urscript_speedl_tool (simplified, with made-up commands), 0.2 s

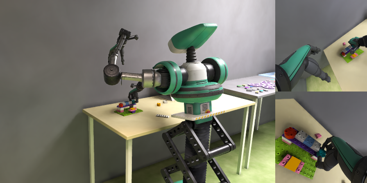R -23 621 2073, 1 100 1, -67 0 74, 16, tips 18 25 107, 17 67 108, 6 45 62, -10 43 56, -22 42 51. L -126 264 1841, 0 100 0, 57 0 -82, 96, tips 15 12 123, 21 -106 124, 4 -106 125, -13 -107 122, -28 -104 102. Base. Camera 1428, 0 25 97, 100 -2 0

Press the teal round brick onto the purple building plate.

right: speedl(in_tool([0.000, 0.001, 0.003, 0.00, 0.00, 0.00]), a=5)
right: rq_move(252)
right: set_thumb([0.000, 0.013, -0.003])
right: set_index([0.003, -0.012, -0.005])
right: set_middle([0.000, 0.000, 0.000])
right: set_ring([0.000, 0.000, 0.000])
right: set_little([0.000, 0.000, 0.000])
left: speedl(in_tool([0.000, 0.000, 0.000, 0.00, 0.00, 0.00]), a=5)
left: rq_move(0)
left: set_thumb([0.000, 0.000, 0.000])
left: set_index([0.000, 0.000, 0.000])
left: set_middle([0.000, 0.000, 0.000])
left: set_ring([0.000, 0.000, 0.000])
left: set_little([0.000, 0.000, 0.000])
set_base([0.000, 0.000, 0.00])
